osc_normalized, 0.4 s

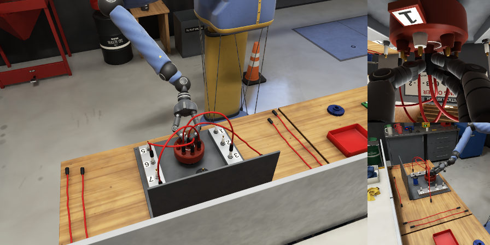R 794 -597 143, 86 -19 -48, 25 96 8, 8, tips 0 -16 175, 15 13 176, -15 16 178. Base. Camera 1611 -833 1003, -72 19 -67, 29 95 -4

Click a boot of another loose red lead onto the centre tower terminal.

[-0.002, 0.001, 0.002, 0.000, 0.000, 0.000, 0.59, 0.000, -0.049, 0.012, 0.000, 0.041, 0.012, 0.000, 0.042, 0.012, 0.000, 0.000, 0.000]
